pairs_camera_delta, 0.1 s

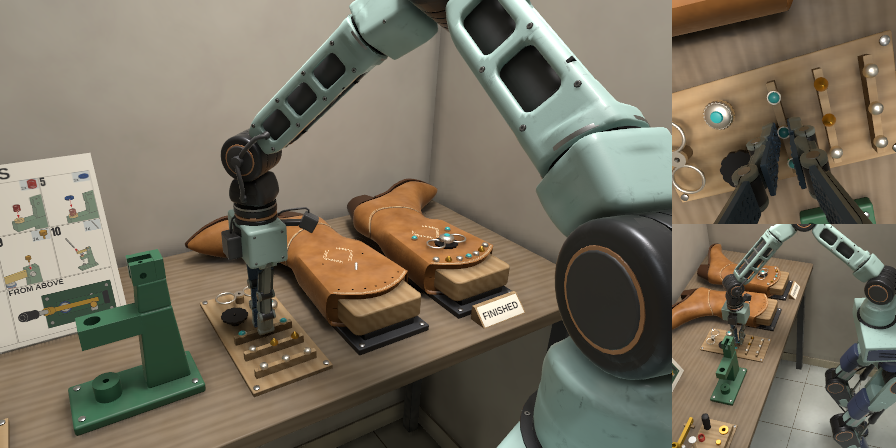R -120 154 867, -1 90 43, 48 38 -79, 11. Base. Camera 1345, 0 -91 -42

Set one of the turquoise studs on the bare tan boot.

position x=+0 y=-5 z=-3 grip=-11
